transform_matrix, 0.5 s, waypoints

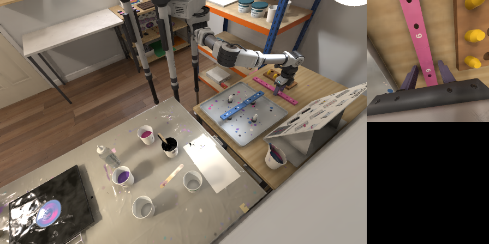R 799 -6 16, -1 1 -100, 42 91 0, 50. Base. Camera 750 -942 774, -37 48 -79, 85 51 -9
matrix: -0.907 0.421 -0.005 0.799 0.421 0.907 0.006 -0.006 0.007 0.004 -1.000 0.016; gripper: 0.050
base: 0.000 0.000 0.000

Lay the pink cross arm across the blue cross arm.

matrix: -0.907 0.421 -0.003 0.800 0.421 0.907 0.006 -0.007 0.005 0.004 -1.000 0.015; gripper: 0.010
